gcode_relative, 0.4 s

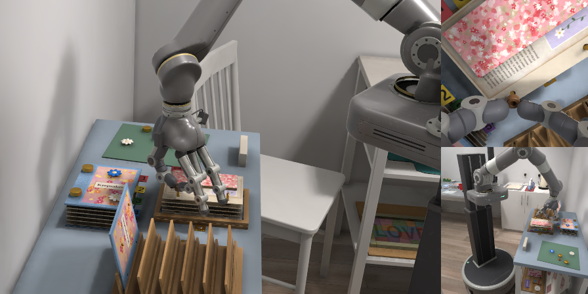R 422 384 78, -7 0 -100, -100 2 7, 8, tips 0 -18 157, 30 100 174, 0 13 160, -30 100 174. Base. Camera -428 1441 866, 51 -73 -45, -79 -60 7

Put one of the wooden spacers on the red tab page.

G91 G1 X-0.1 Y0.0 Z-13.6 A0.0 B0.0 C0.0 S8.3
M100 (thumb) 0.0 -2.9 1.1
M100 (middle) 0.0 4.8 2.0
